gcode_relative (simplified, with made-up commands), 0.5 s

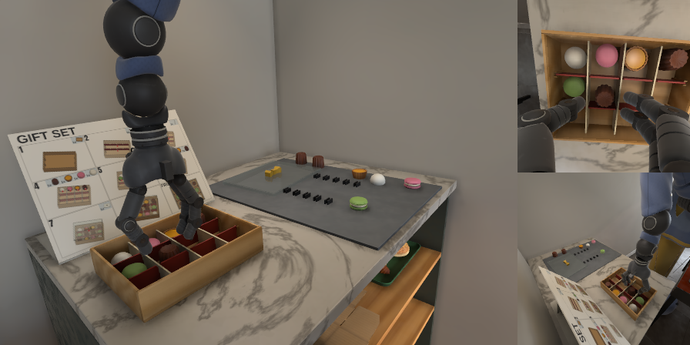R 384 -681 937, 0 0 -100, -83 -56 0, 62, tips 0 -43 177, 15 43 178, -15 40 178. Base. Camera 308 -107 1225, -18 -94 -30, -98 21 -6

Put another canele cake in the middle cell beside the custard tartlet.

G91 G1 X-56.3 Y-56.0 Z20.7 A-0.1 B0.0 C-3.3 S79.7
